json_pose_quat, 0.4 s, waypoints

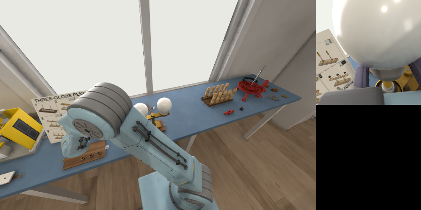R 467 290 1119, 79 -61 0, -61 -79 1, 51. Base. Camera 18 159 1528, 69 -23 -69, -32 -95 0
{"arm": {"position": [0.467, 0.290, 1.119], "rotation": [0.230, 0.670, -0.226, 0.669], "gripper": 0.051}, "base": [0.000, 0.000, 0.000]}

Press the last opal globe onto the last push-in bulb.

{"arm": {"position": [0.466, 0.293, 1.101], "rotation": [0.229, 0.671, -0.225, 0.669], "gripper": 0.032}}
